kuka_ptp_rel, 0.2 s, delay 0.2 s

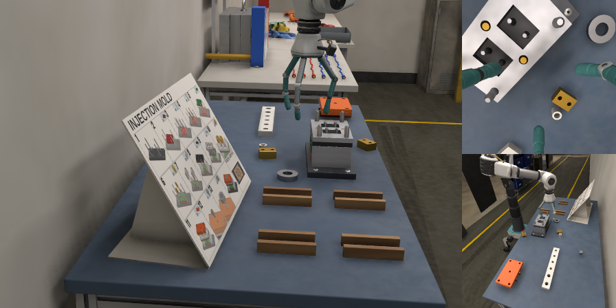R joints 93 60 -109 97 89 -73 24, 575 -395 141, 0 0 -100, 97 23 0, 103, tips 0 -58 200, 49 29 199, -51 29 200. Torso joints 471. Base. Camera 625 1095 532, 9 -94 -33, -100 -10 1

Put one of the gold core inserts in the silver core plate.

PTP_REL {A1 -3.36, A2 -4.68, A3 0.82, A4 -8.95, A5 1.09, A6 1.82, A7 -11.31}
GRIP(68.8)
SET_thumb({thumb_x 0.0, thumb_y 6.7, thumb_z 0.0})
SET_index({index_x -3.0, index_y -1.9, index_z 0.0})
SET_middle({middle_x 6.2, middle_y -3.7, middle_z 0.0})
